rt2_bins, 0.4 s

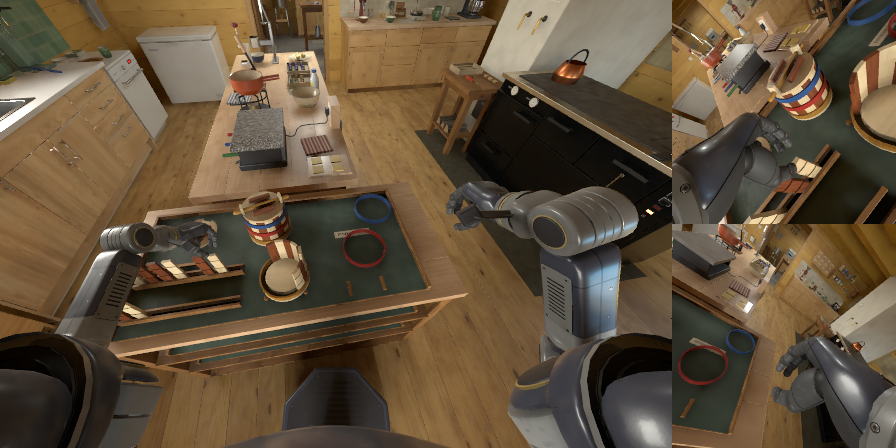R 431 -269 388, 21 0 -98, 98 -1 21, 23, tips 15 28 124, 24 66 125, 7 66 125, -10 40 66, -22 39 59. L 482 399 174, -1 0 -100, -98 18 1, 23, tips 15 -28 125, 24 -66 126, 7 -66 125, -10 -40 66, -21 -39 60. Base. Head 0 52. Camera 108 1 772, 62 0 -78, 0 -100 0

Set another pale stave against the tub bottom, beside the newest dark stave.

0 128 128 128 128 128 128 195 128 128 128 128 128 128 128 128 128 128 128 128 128 128 128 127 134 103 129 127 190 192 128 128 128 128 128 128 128 128 128 128 128 128 128 128 128 128 128 128 128 128
